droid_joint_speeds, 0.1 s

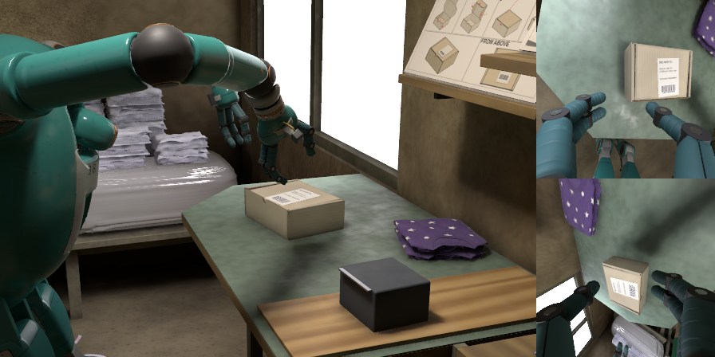R joints 106 54 -92 97 91 -44 -139, 568 -35 203, 38 41 -83, -78 -35 -52, 71, tips 0 -45 146, 12 43 147, -12 44 147. L joints 54 76 -30 117 -101 83 -17, 476 281 187, 33 -15 -93, 34 -90 27, 55, tips 0 37 146, 12 -35 147, -12 -35 147. Torso joints 474. Base. Camera 371 -1433 571, 10 96 -27, 99 -10 0

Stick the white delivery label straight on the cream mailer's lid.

[0.00, 0.00, 0.00, -0.01, 0.01, 0.00, -0.01, 0.43, 0.000, 0.000, 0.000, 0.000, 0.000, 0.000, 0.000, 0.000, 0.000, -0.56, 0.44, 0.34, 0.10, 0.23, -0.51, -0.28, 0.43, 0.000, 0.011, 0.000, 0.000, -0.021, 0.000, 0.000, -0.021, 0.000, 0.000, 0.000, 0.000, 0.00]
